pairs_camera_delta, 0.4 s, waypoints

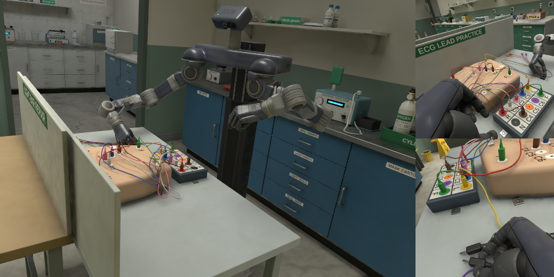R -340 33 1569, 61 65 46, 18 44 -88, 2, tips 15 34 125, 16 58 126, 6 44 74, -10 40 66, -21 39 59. L 103 -42 1169, -35 62 70, 94 23 26, 11, tips 15 -28 125, 15 -65 126, 7 -43 74, -10 -41 66, -21 -39 60. Base. Camera 590, 10 -94 -33

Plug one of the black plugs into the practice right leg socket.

R: position x=+0 y=+1 z=+1 rotation rx=+0.0 ry=-0.1 rz=+0.1 grip=-2 thumb thumb_x=+3 thumb_y=+26 thumb_z=-11 index index_x=+5 index_y=-24 index_z=-12 middle middle_x=+0 middle_y=+0 middle_z=-5 ring ring_x=+0 ring_y=+0 ring_z=-5 little little_x=+1 little_y=+0 little_z=-3 | L: position x=+0 y=+0 z=+0 grip=-1 thumb thumb_x=+0 thumb_y=-1 thumb_z=+0 index index_x=+0 index_y=+0 index_z=+0 middle middle_x=+0 middle_y=+0 middle_z=-1 ring ring_x=+0 ring_y=+0 ring_z=+0 little little_x=-1 little_y=+0 little_z=+0 | base forward=+0 left=+1 turn_left=+0.0
